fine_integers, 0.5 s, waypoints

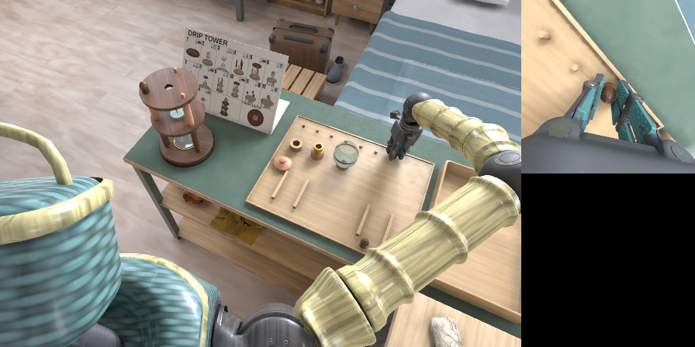R 767 -656 39, 0 1 -100, 11 -99 -1, 23. Camera 1 -215 1065, 54 3 -84, 3 -100 -2
76703,-65568,3866,-31264,-1772,58,2340

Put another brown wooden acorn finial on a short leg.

76597,-65545,4374,-31267,-1770,58,0
